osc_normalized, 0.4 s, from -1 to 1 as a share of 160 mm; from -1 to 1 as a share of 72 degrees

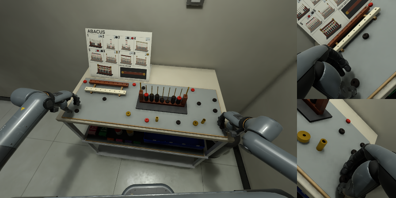R 413 -384 28, 1 -1 -100, 100 3 1, 18, tips 16 27 124, 25 61 125, 6 62 125, -13 40 67. L 529 388 62, 0 0 -100, -95 32 0, 34, tips 17 -22 124, 26 -72 124, 6 -72 124, -13 -40 66. Camera 124 -1 635, 62 -2 -79, -3 -100 0

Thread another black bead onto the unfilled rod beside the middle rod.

[0.003, 0.001, -0.002, 0.000, 0.000, 0.000, 0.95, 0.002, 0.018, -0.004, 0.003, -0.003, -0.003, 0.000, 0.000, 0.000, 0.001, 0.000, -0.019, 0.000, 0.001, 0.000, 0.000, 0.000, 0.000, 0.30, 0.000, 0.000, 0.000, 0.000, 0.000, 0.000, 0.000, 0.000, 0.000, 0.000, 0.000, 0.000]
